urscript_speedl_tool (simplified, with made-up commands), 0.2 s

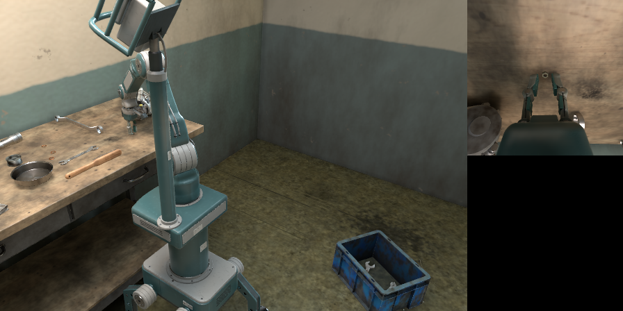R -473 831 1702, 0 100 1, -52 1 -86, 21. Base. Camera 1748, 1 49 87, 100 -1 0

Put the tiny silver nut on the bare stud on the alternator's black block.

speedl(in_tool([0.000, 0.002, 0.020, -0.02, -0.04, -0.04]), a=5)
rq_move(178)
set_base([0.000, 0.000, 0.00])
